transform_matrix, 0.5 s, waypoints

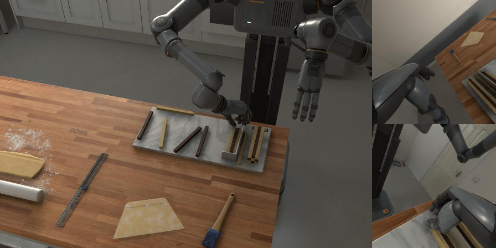R 504 -39 953, -10 17 -98, -48 85 20, 18, tips 17 30 124, 25 64 125, 6 64 125, -13 40 66. L 605 156 1171, 0 0 -100, -100 0 0, 96, tips 17 13 122, 29 -106 123, 6 -107 125, -18 -107 121. Base. Camera 1592 79 1979, -69 -20 -69, -27 96 -2
right matrix: -0.872 -0.478 -0.104 0.504 -0.489 0.855 0.174 -0.039 0.006 0.202 -0.979 0.953; gripper: 0.018; thumb: 0.017 0.030 0.124; index: 0.025 0.064 0.125; middle: 0.006 0.064 0.125; ring: -0.013 0.040 0.066
left matrix: 0.000 -1.000 0.000 0.605 -1.000 0.000 0.000 0.156 0.000 0.000 -1.000 1.171; gripper: 0.096; thumb: 0.017 0.013 0.122; index: 0.029 -0.106 0.123; middle: 0.006 -0.107 0.125; ring: -0.018 -0.107 0.121
base: 0.000 0.000 0.000

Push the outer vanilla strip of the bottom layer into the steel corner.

right matrix: -0.873 -0.478 -0.102 0.511 -0.488 0.855 0.174 -0.034 0.005 0.201 -0.979 0.952; gripper: 0.019; thumb: 0.017 0.029 0.124; index: 0.025 0.065 0.125
left matrix: 0.000 -1.000 0.001 0.605 -1.000 0.000 0.000 0.155 0.000 -0.001 -1.000 1.171
